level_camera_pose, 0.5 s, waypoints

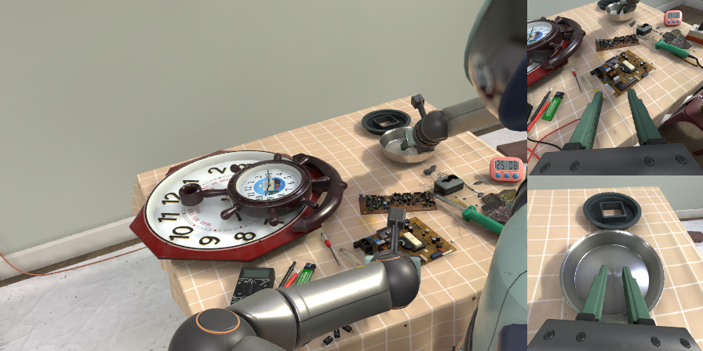R 293 699 1162, -6 64 76, 100 1 8, 23. L 137 623 661, 16 58 80, 98 0 -19, 40. Camera 1247, -8 53 84, 99 14 0
R573675540494564576600501508023 L534656415516558580598500481040

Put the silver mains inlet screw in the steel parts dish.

R573671539494565576600501507026
